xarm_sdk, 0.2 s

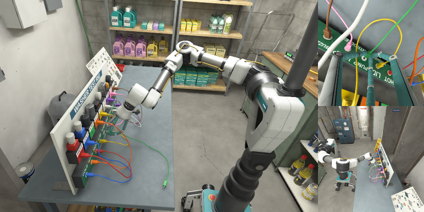R 730 -44 79, 49 12 -86, -24 97 0, 5, tips 0 -19 197, 2 2 199, -4 1 200. Base. Camera 395 642 783, 10 -81 -57, -99 -16 6
arm.set_servo_cartesian([730.4, -44.3, 79.5, -180.0, 30.4, -166.1])
arm.set_gripper_position(22)
arm.move_thumb(0.0, -19.1, 196.7)
arm.move_index(2.1, 1.7, 199.2)
arm.move_middle(-4.3, 0.9, 200.1)
base.move(0.0, 0.0, 0.0)

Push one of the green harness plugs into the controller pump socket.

arm.set_servo_cartesian([739.1, -42.9, 79.1, -180.0, 30.2, -164.5])
arm.set_gripper_position(225)
arm.move_thumb(0.0, 6.4, 187.5)
arm.move_index(-35.3, -20.3, 175.0)
arm.move_middle(35.8, -20.2, 175.0)
base.move(-0.1, -0.1, 0.0)
